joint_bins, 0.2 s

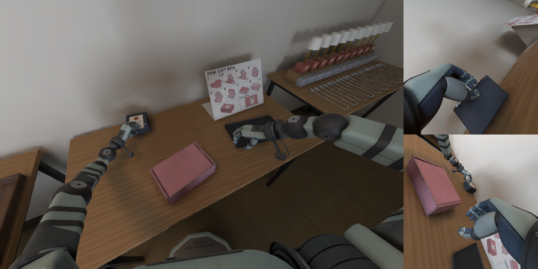R joints 144 70 35 124 28 -14 -87, 447 -203 1002, 12 18 -98, 56 80 21, 30, tips 12 18 105, 18 60 105, 3 61 105, -10 61 102. L joints 63 32 53 27 -56 -6 -62, 710 287 874, 75 -35 -57, -51 25 -82, 12, tips 13 -27 104, 18 -52 106, 4 -51 106, -10 -49 102. Torso joints 725. Base. Camera 131 -9 1455, 64 -7 -76, -11 -99 0

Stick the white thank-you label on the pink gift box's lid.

128 128 128 128 128 128 128 95 128 128 128 128 128 128 128 128 128 128 128 128 128 128 128 128 128 128 128 26 128 126 128 128 128 128 128 126 128 128 129 128 128 128 128 128
